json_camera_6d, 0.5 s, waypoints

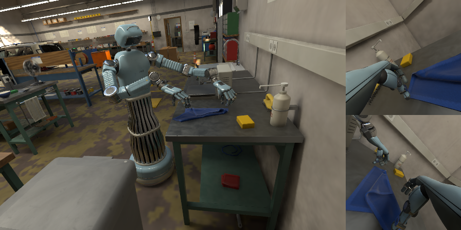R 55 -68 1125, 20 90 40, 80 9 -59, 100, tips 16 29 128, 25 145 128, 6 146 127, -11 144 122, -28 147 107. L 354 -81 1175, 14 91 39, -44 -30 85, 33, tips 16 -65 127, 25 -113 128, 6 -114 127, -11 -114 122, -28 -117 106. Camera 1417, -12 -89 -44
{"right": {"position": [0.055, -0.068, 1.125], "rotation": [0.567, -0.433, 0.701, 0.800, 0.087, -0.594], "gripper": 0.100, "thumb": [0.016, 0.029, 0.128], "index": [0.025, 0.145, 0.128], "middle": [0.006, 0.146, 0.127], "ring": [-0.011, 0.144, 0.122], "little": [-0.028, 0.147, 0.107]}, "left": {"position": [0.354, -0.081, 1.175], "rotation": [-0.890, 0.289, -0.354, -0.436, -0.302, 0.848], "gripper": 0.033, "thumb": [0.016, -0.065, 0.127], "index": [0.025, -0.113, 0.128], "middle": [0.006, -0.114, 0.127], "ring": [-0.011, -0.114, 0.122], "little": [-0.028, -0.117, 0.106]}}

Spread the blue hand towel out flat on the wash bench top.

{"right": {"position": [0.092, -0.086, 1.224], "rotation": [0.758, -0.371, 0.536, 0.633, 0.219, -0.743], "gripper": 0.064, "thumb": [0.016, 0.043, 0.128], "index": [0.025, 0.122, 0.127], "middle": [0.006, 0.123, 0.127], "ring": [-0.011, 0.121, 0.122], "little": [-0.028, 0.123, 0.106]}, "left": {"position": [0.354, -0.081, 1.175], "rotation": [-0.890, 0.288, -0.354, -0.436, -0.302, 0.848], "gripper": 0.033, "thumb": [0.016, -0.064, 0.127], "index": [0.025, -0.114, 0.128], "middle": [0.006, -0.115, 0.127], "ring": [-0.011, -0.114, 0.122], "little": [-0.027, -0.117, 0.106]}}
